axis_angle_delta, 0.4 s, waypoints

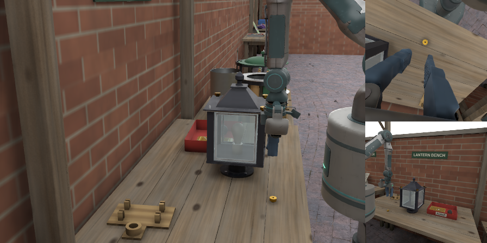R 338 -24 189, 1 0 -100, -21 98 0, 33. Base. Camera 169 1272 684, 34 -90 -29, -94 -35 -1

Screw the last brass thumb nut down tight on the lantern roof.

position: -1.8 0.2 -14.9; rotation: -0.02 0.00 1.00 19.8
base: 0.0 0.0 0.0
